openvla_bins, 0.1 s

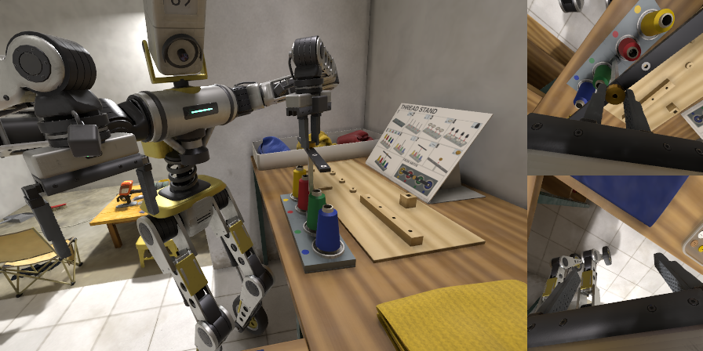R -216 70 353, 9 93 35, -61 33 -72, 110. L 119 -87 635, 9 93 36, 80 -28 53, 27. Base. Camera 1208, -9 -93 -35

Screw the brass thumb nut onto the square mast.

128 128 128 128 128 128 255 128 127 128 132 166 143 0 128 128 128
